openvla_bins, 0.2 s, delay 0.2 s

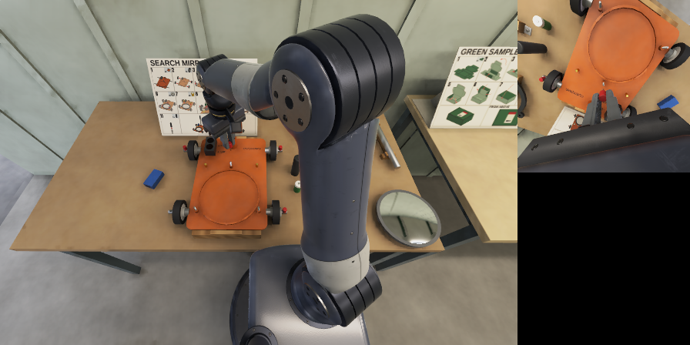R -91 -91 660, 1 55 84, -71 59 -38, 12. Base. Head 0 57. Camera 716, 0 -54 -84

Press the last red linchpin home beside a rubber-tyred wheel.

90 153 121 129 116 106 1 128 128 128 128 128
